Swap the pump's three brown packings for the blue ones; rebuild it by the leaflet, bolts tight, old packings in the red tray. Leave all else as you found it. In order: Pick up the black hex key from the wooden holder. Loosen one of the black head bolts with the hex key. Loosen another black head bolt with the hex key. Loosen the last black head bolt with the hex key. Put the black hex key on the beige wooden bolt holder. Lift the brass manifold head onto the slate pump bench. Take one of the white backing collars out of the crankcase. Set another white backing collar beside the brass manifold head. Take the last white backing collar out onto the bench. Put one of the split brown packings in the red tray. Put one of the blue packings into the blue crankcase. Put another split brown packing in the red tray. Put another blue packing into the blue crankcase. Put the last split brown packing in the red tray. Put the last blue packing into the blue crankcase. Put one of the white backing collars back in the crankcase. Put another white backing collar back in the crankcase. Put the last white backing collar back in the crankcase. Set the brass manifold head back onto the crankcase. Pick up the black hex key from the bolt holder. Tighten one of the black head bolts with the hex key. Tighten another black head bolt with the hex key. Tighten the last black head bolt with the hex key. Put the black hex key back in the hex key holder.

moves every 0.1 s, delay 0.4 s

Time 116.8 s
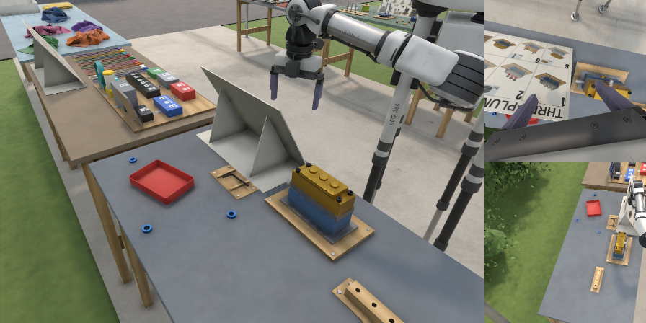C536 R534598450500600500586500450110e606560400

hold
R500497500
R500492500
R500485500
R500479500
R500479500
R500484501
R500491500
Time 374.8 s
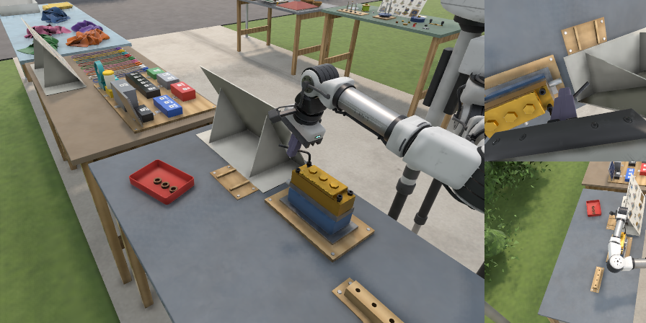C536 R533624429484596522451473583000e596580345

R521500471489501492500
R501500461491500493500
R481501461
R459501473502500501500
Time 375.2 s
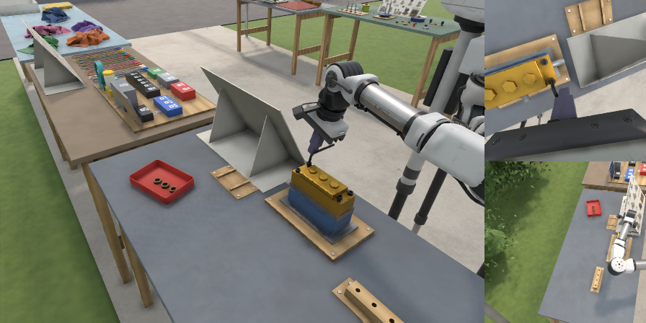C536 R548624430487597518450477584000e601578343

R447502490506500504500
R450502517508500506500e473516511
R464502537508500507500e471513514
R491500542507500506500e482509509
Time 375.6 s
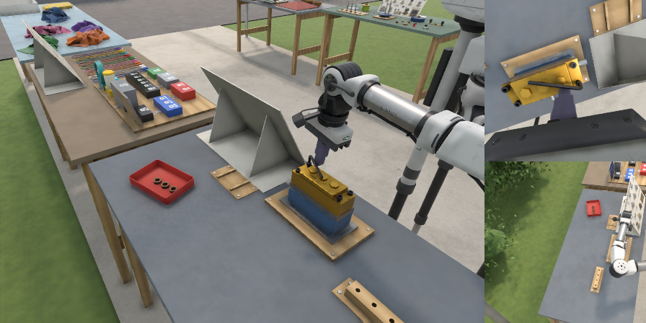C536 R546624415494599509449489585000e606575341

R514498533505500504500
R530498520503500503500
R535499511
R537500505498500499500
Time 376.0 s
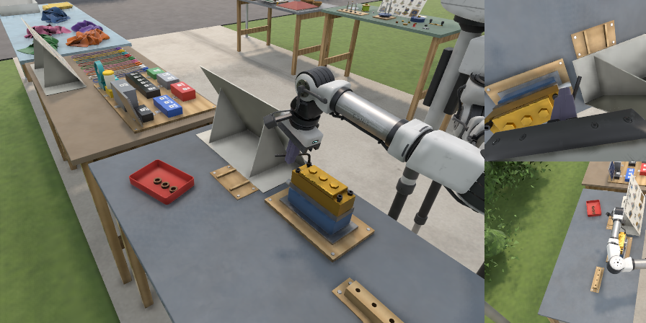C536 R529625423487597520451476584000e598581344

R537500499495500495500
R532500485491500493500
R522500470489500492500
R502500461491500493500
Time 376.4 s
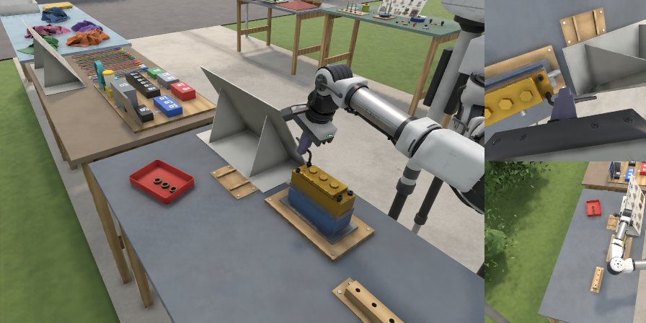C536 R541624430483596523451472583000e599581343

R481500461e507503496
R459501474502500500500e496512499
R446502490506500504500e484515505
R450502517508500507500e475513511
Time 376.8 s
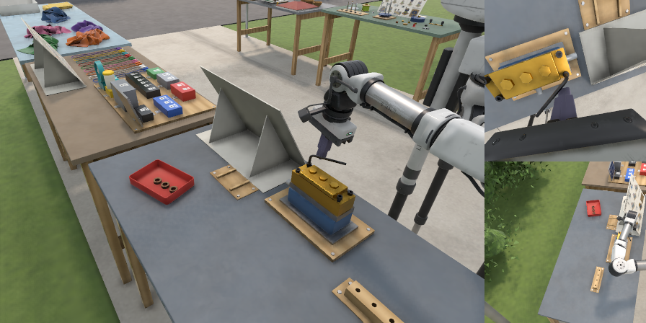C536 R552624423492599510449487585000e604575342

R464501537508500507500e472511514
R491500542507500506500
R514499533505500504500
R529498520503500503500
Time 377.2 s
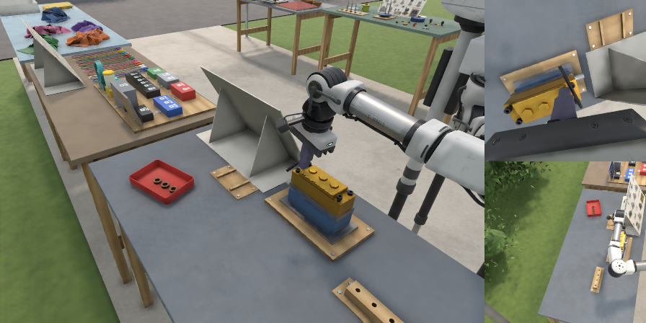C536 R535625414491599514450483585000e603579341

R535499511
R537500505498500499500
R538501499494500496500
R532500485491500493500
